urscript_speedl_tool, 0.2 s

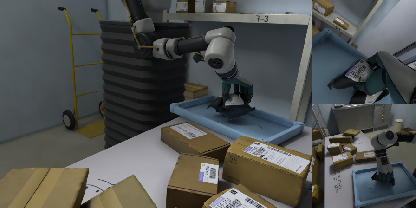R 274 277 835, 8 99 8, 78 -11 61, 24, tips 17 22 125, 21 61 126, 4 61 125, -13 58 123, -28 58 109. Camera 332, 1 32 95, 100 -3 0

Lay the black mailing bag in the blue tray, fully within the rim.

speedl(in_tool([0.002, -0.010, 0.077, 0.00, 0.00, 0.00]), a=5)
rq_move(228)
set_thumb([-0.001, -0.007, 0.001])
set_index([-0.001, 0.005, 0.001])
set_middle([0.000, 0.000, 0.000])
set_ring([0.000, 0.000, 0.000])
set_little([0.000, 0.000, 0.000])
